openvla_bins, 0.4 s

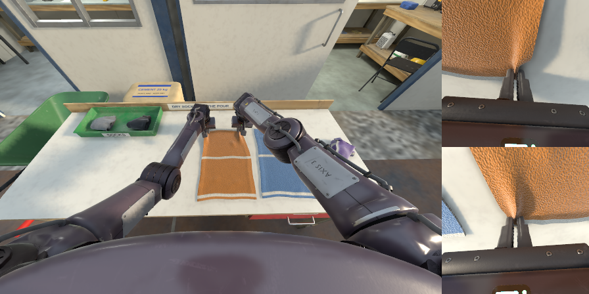R 108 -101 867, -5 33 94, -100 -1 -5, 5. L -80 -91 860, 5 33 94, -100 6 3, 5. Base. Head 0 54. Camera 1485, 0 -58 -81

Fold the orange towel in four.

128 120 99 129 127 128 1 129 120 100 129 128 130 10 128 128 128 128 128
